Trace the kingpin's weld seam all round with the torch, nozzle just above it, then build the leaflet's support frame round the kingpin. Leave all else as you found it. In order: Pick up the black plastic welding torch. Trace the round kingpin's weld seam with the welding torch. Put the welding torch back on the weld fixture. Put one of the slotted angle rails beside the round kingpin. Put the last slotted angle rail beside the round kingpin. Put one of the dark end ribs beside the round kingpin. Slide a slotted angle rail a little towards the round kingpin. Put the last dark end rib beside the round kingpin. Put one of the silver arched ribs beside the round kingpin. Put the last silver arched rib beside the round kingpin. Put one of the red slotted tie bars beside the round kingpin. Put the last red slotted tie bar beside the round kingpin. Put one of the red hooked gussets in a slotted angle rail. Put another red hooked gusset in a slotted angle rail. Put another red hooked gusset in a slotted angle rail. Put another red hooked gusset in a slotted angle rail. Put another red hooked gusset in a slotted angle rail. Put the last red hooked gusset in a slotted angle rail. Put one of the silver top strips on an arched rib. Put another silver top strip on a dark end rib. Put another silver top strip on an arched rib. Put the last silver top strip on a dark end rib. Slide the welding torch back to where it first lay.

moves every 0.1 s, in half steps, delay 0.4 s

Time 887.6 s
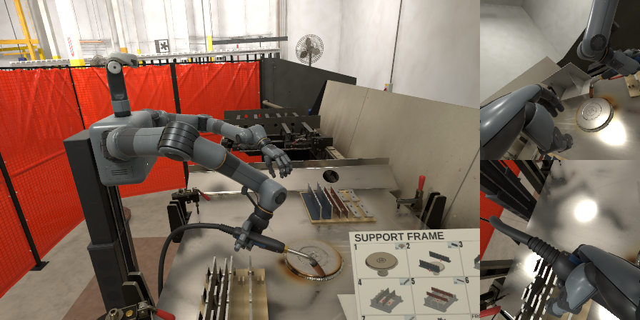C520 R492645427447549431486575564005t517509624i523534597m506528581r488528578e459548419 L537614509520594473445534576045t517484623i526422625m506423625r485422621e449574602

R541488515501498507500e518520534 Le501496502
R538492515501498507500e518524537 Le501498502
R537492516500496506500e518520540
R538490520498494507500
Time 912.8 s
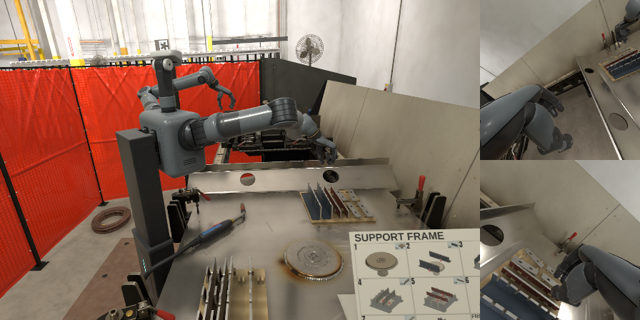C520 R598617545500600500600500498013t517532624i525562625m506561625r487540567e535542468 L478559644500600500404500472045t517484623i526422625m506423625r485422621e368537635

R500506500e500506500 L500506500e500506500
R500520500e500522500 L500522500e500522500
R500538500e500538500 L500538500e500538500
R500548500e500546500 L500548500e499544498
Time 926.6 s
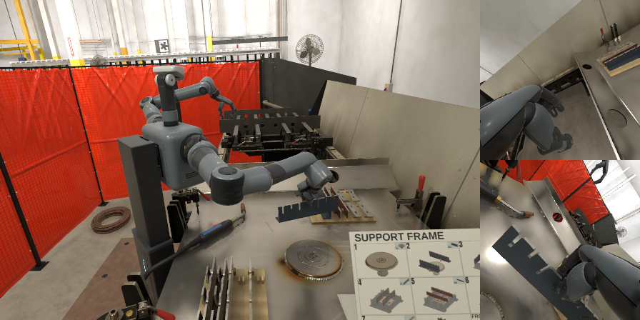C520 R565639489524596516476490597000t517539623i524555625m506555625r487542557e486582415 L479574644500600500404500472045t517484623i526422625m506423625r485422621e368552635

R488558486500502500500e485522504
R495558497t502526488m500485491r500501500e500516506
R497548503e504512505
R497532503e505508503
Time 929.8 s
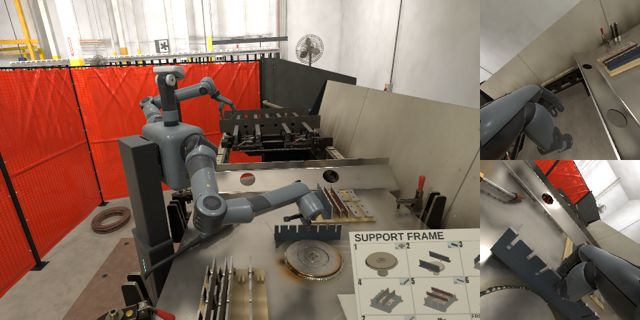C520 R563661480521596516504483598000t516539623i524554625m506555625r486543557e474602416 L479574645500600500404500472045t517484623i526422625m506423625r485422621e368552635

hold
hold
hold
R498504501t503523490i499486494m500486492
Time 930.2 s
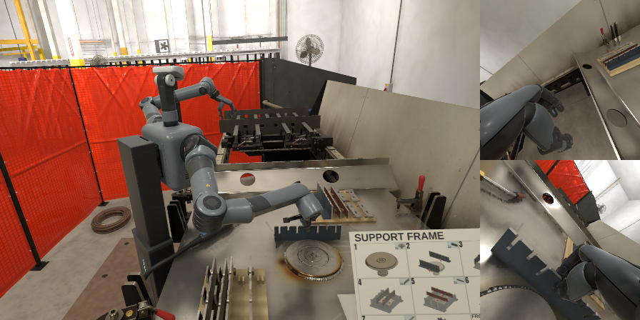C520 R563662480522596516504483598000t516539623i524554625m506555625r486543557e475602416 L478574645500600500404500472045t517484623i526422625m506423625r485422621e368552635

Rt501511497i499494498m500493497
Rt500499500i500501500m500501500
Ri500501500m500501500
Rt500499500i500502500m500502500
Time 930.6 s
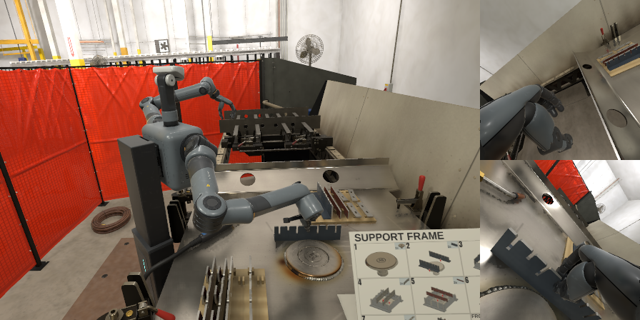C520 R563662480521596516504483598000t516539623i524554625m506555625r486543557e475602416 L478574645500600500404500472045t517484623i526422625m506423625r485422621e368552635

Rt500499500i500502500m500502500
Rt500497500i500504500m500504500
Rt501495500i501505500m500504500r500498504
Rt501495500r500499505
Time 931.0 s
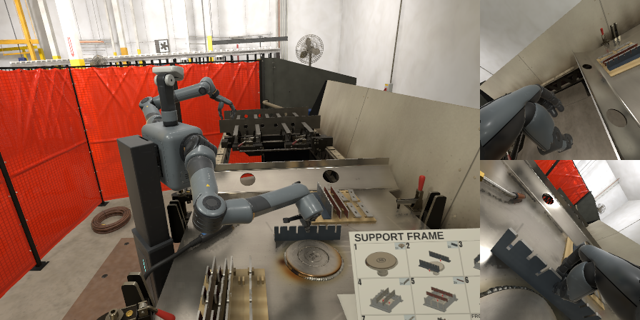C520 R562662480521596516504483598003t516537623i524556625m506557625r486543557e475602416 L478574645500600500404500472045t517484623i526422625m506423625r485422621e368552635

Rt501498500r500499505
Rr500499505
R500490500r500499505
R499478498r500499504
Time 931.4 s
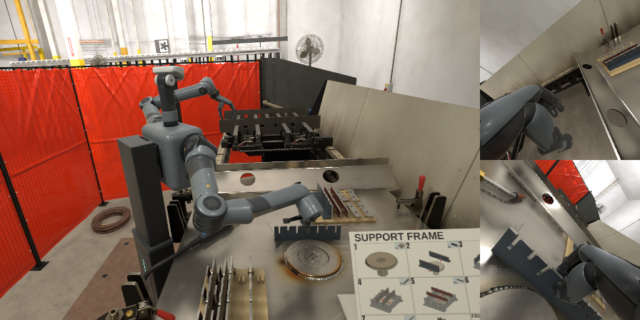C520 R562662480521596516504483598009t516534623i525559625m506560625r486543558e475602416 L478574645500600500404500472045t517484623i526422625m506423625r485422621e368552635

R499464498
R499454498
R502448499e499478493
R502448499
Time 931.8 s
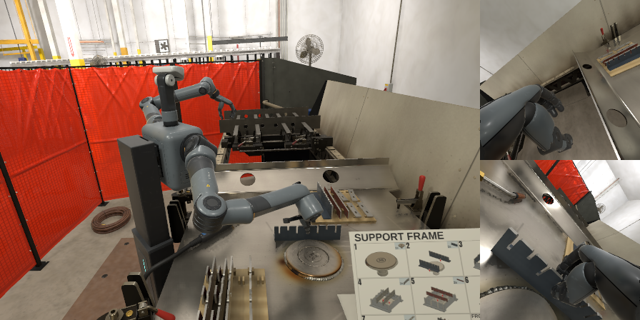C520 R562662480521596516504483598013t517532623i525562625m506562625r487541564e475602416 L478574645500600500404500472045t517484623i526422625m506423625r485422621e368552635

R502456499
R500466500
R500480500
hold
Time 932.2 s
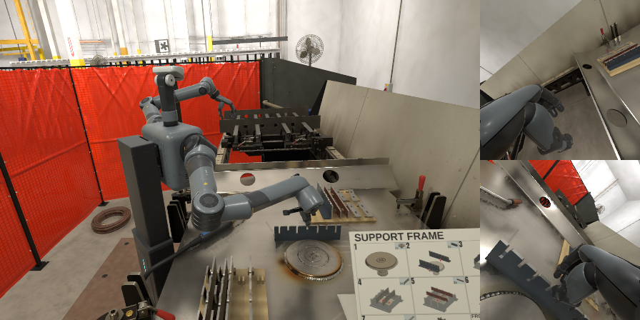C520 R562652480521596516504483598013t517532623i525562625m506562625r487540567e474599415 L478574645500600500404500472045t517484623i526422625m506423625r485422621e368552635

hold
hold
hold
hold
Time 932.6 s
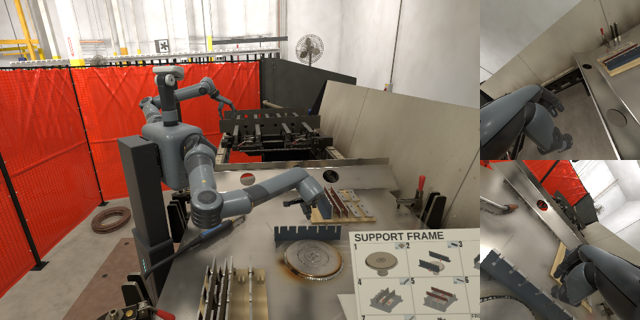C520 R562645480521596516504483598013t517532623i525562625m506562625r487540567e474597414 L478574645500600500404500472045t517484623i526422625m506423625r485422621e368552635

R502502499
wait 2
R506500508497506500500
R511500517497512500500
R515498527498518501500
R520498536497524503500
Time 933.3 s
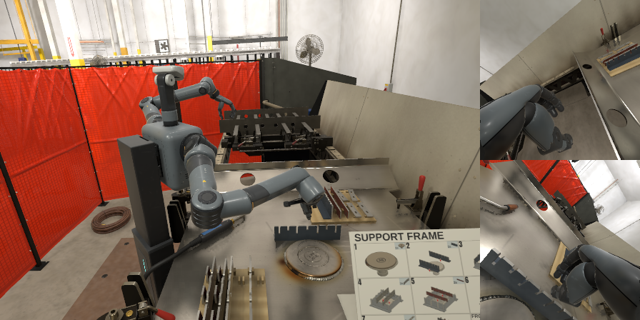C520 R563645480521596516504483598013t517532623i525562625m506562625r487540567e474597414 L478574645500600500404500472045t517484623i526422625m506423625r485422621e368552635

R525498545496530501500e529464497
R528498549496534501500
R529496554496538501500
R531496555496538501500
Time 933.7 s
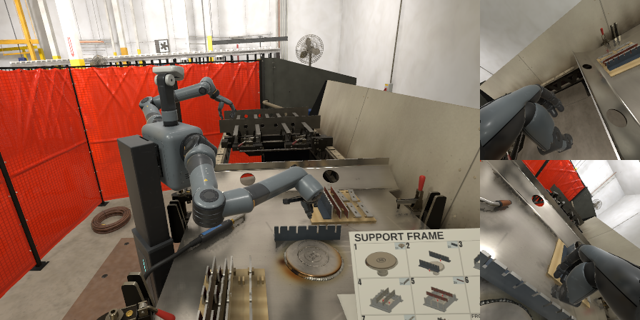C520 R565645483522597513512484598013t517532623i525562625m506562625r487540567e475596414 L478574645500600500404500472045t517484623i526422625m506423625r485422621e368552635

R531496558496538501500
R531498558496538501500
R531498558496536501500
R533498558496536501500
